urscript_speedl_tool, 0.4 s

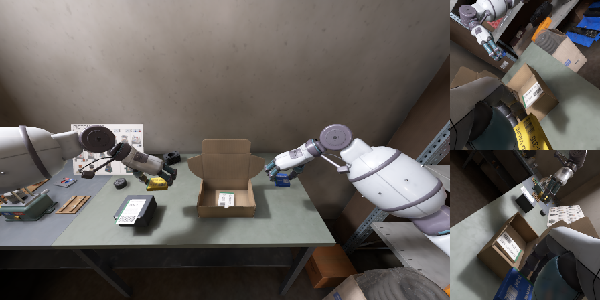R 228 439 472, -3 95 31, -100 -3 -1, 53, tips 21 12 153, 30 86 155, 6 85 155. L -263 438 446, 3 95 30, -100 3 1, 74, tips 21 -3 153, 30 -99 155, 6 -98 154. Base. Head 0 33. Camera 623, 0 54 84, 100 0 0

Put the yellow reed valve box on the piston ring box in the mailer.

speedl(in_tool([0.053, 0.228, -0.018, 0.00, 0.00, 0.00]), a=5) # right
rq_move(172) # right
set_thumb([0.000, 0.000, 0.000]) # right
set_index([0.000, 0.000, 0.000]) # right
set_middle([0.000, 0.000, 0.000]) # right
speedl(in_tool([0.000, 0.000, 0.000, 0.00, 0.00, 0.00]), a=5) # left
rq_move(127) # left
set_thumb([0.000, 0.000, 0.000]) # left
set_index([0.000, 0.000, 0.000]) # left
set_middle([0.000, 0.000, 0.000]) # left
set_base([0.000, 0.000, 0.000])
set_head([0.00, 0.00])
